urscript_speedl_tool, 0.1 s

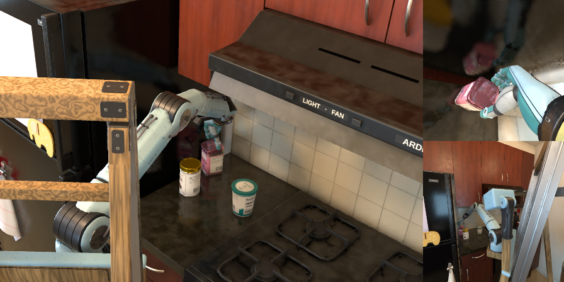R 63 1076 1855, 13 99 8, -39 -2 92, 71, tips 15 -3 125, 21 84 125, 4 82 125, -12 82 122, -27 83 111. Camera 2127, 3 50 86, 100 -5 0

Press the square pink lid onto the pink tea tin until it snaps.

speedl(in_tool([0.007, 0.002, 0.002, 0.00, 0.00, 0.00]), a=5)
rq_move(79)
set_thumb([0.000, 0.031, 0.003])
set_index([0.000, -0.040, 0.000])
set_middle([0.000, -0.021, 0.000])
set_ring([0.000, 0.000, 0.000])
set_little([-0.003, -0.022, -0.001])
